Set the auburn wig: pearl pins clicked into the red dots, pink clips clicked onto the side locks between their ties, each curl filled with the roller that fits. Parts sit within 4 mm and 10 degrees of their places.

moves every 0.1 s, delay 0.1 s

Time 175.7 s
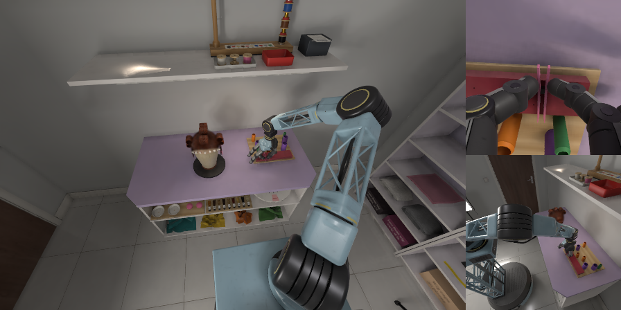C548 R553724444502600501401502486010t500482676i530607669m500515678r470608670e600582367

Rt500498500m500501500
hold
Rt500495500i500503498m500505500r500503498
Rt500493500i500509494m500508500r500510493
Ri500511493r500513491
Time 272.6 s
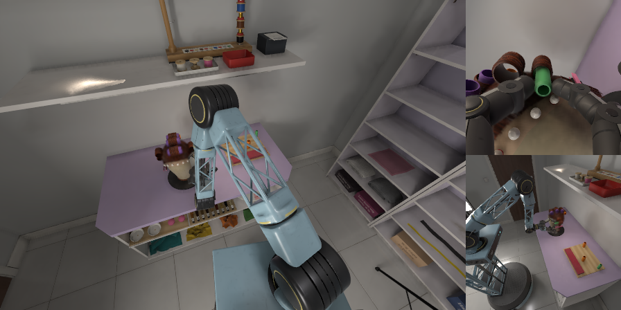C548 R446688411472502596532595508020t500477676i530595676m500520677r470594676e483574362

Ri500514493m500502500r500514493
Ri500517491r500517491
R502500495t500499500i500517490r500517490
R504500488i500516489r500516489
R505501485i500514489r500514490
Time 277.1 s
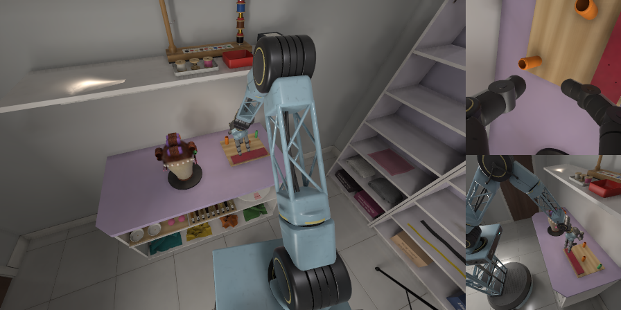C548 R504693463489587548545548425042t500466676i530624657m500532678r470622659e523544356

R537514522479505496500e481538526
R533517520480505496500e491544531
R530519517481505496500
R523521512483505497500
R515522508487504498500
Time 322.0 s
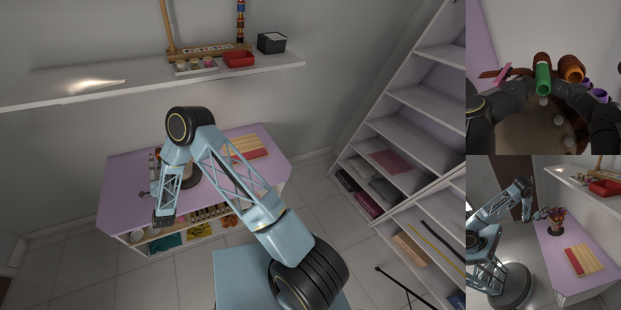C548 R401688392471497596515401502015t500480675i530594676m500518678r470594676e465587356

R499500506
R499500506
R498499506
R498500505
R499500505
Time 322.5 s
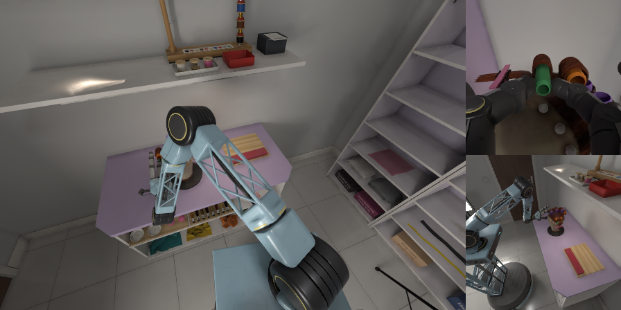C548 R400688395471497596515401502015t500480675i530594676m500518678r470594676e466586356

R499500505
R499499504
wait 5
R500500500
hold
hold
R500501499t500508497m500486495
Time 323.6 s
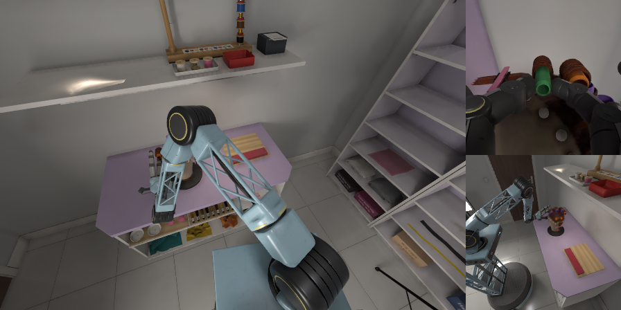C548 R400688397471497596515401502015t500480675i530594676m500518678r470594676e466586356

R500501498t500502499m500496499
R502501494t500499500m500501500
R504500488
R504502485t500499500
R504504486t500499500m500500499
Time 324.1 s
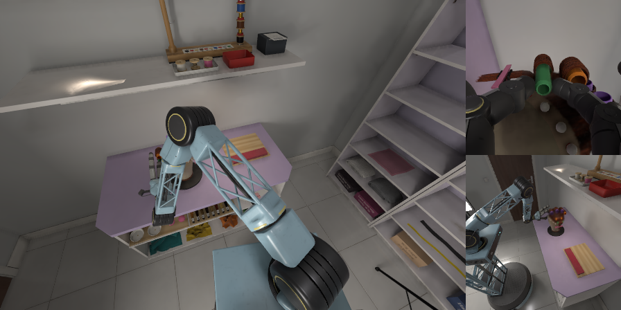C548 R401688393471497596515401502018t500478676i530594676m500520678r470594676e466587356

R503507489501500498500t500498500i500502499m500502500r500502499
R501509493501500496500t500498500
R500510498501500496500m500502500
R499508503501500496500i500512494r500511494
R497504508i500516491r500519490
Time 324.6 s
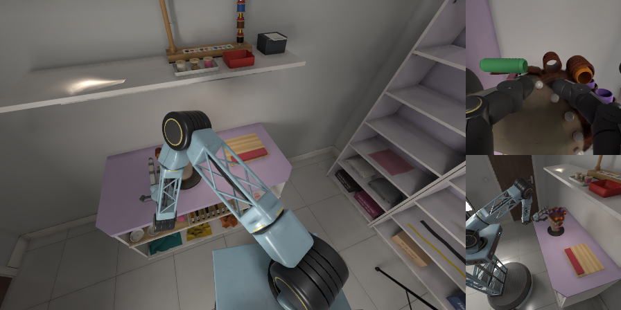C548 R402693390470497595510401501022t500476676i530596675m500521678r470596675e462590354

R496500512i500517490r500518490
R497497514i500516489r500517489
R497496513i500512491r500512491
R497497511i500510492r500509493
R497498509i500506495
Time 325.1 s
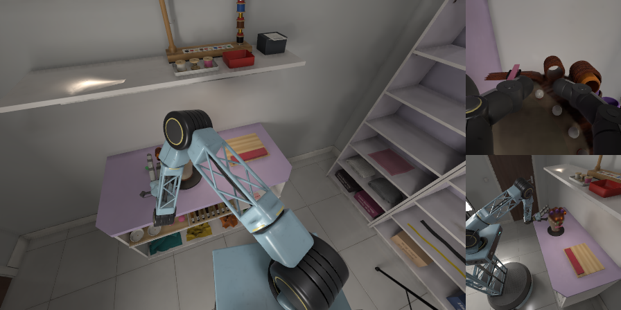C548 R399692396470498595509400500023t500476676i530619661m500522678r470621660e463590355

R498499507i500504497r500502498e504502504
R499499505
R500500503500500500500
R500499499r500503498
R502500491
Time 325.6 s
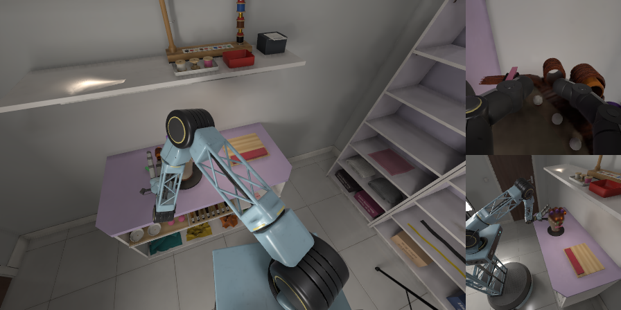C548 R399692399470498595509400500023t500476676i530625657m500522678r470622659e465590356

R505500484r500502498
R507500479
R506499480
R504500488
hold
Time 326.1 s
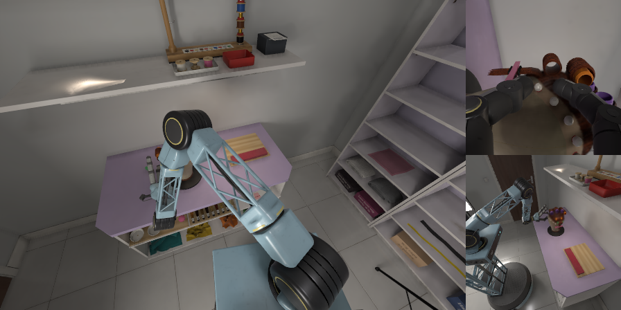C548 R401692390470498595509400500023t500476676i530625657m500522678r470625657e463589355

hold
hold
R500499500
B503500508
B508500521
R499501499 B514500537
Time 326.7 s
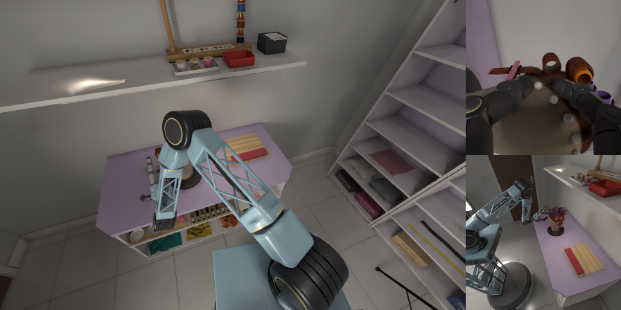C548 R401691390470498595509400500023t500476676i530624657m500522678r470625657e462589355

B518501549
R499500499 B522501559
R499499499 B524501563
B525502566
B524502565
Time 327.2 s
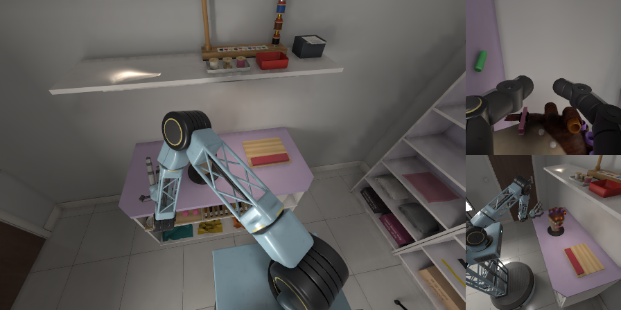C548 R401692390470498595509400500023t500476676i530624657m500522678r470625657e462589354

B522501558
B519501548
B515501538
R500500500 B509500525
hold
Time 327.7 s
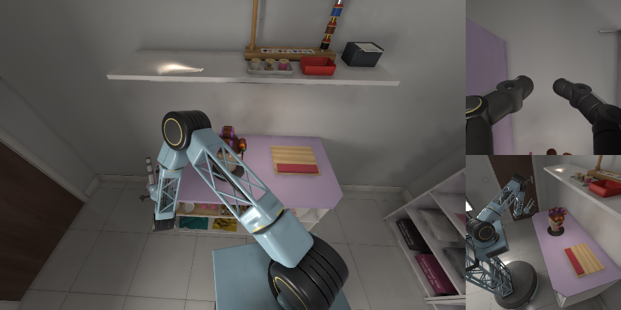C548 R401692389471498596509400500023t500476676i530624657m500522678r470625657e462589354

R503499501
hold
hold
hold
R503501516495496499500t500498500m500502500
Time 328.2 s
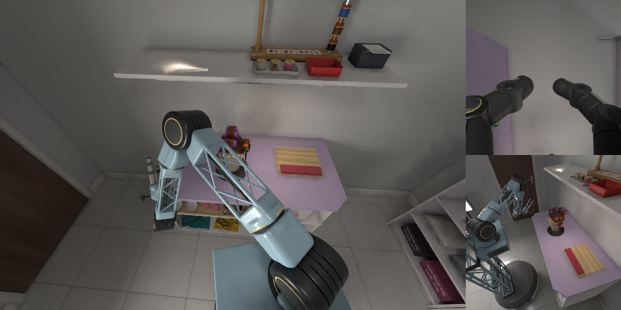C548 R401692390470498595509400500023t500476676i530624657m500522678r470625657e463589354

R506502534490492497500t500494500m500506500
R511501548487490495500
R512502552485490494500
R514502556482492493500
R517501557481495493500
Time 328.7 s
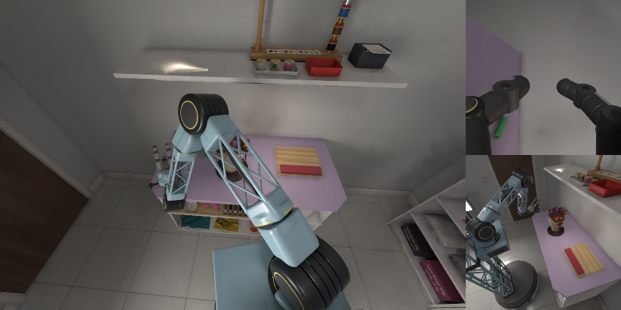C548 R405693408460516590502402518033t500471676i530624657m500527678r470625657e478577361

R521499556480500494500
R525499555479506495500e539474503
R530498549479510497500
R534497540479513500500
R535496529481516502500
